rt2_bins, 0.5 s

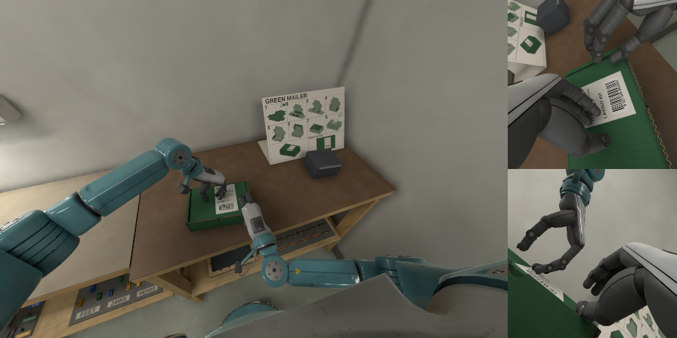R 433 -74 90, 85 4 -52, 52 2 85, 20, tips 15 30 124, 21 65 125, 4 66 125. L 486 27 88, -11 22 -97, -27 93 24, 27, tips 15 -28 124, 22 -72 127, 2 -69 127. Base. Head -16 47. Camera 129 -21 586, 66 -19 -73, -27 -96 0

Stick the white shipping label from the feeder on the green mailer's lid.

0 128 128 126 128 128 128 186 128 125 129 128 128 128 128 128 128 94 125 126 128 128 121 174 128 128 128 127 135 128 129 132 127 128 128 128 128 128
